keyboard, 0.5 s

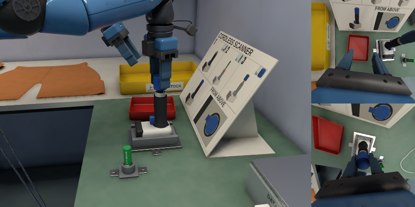R 10 243 676, 0 100 0, 50 0 -87, 36. L -73 221 842, 54 84 -4, -8 0 -100, 56. Base. Camera 427, 0 42 91, 100 1 0

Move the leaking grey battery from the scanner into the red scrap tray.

R> d1 r23 s7 e1 l1 x36 L> d5 r1 s11 e1 x3
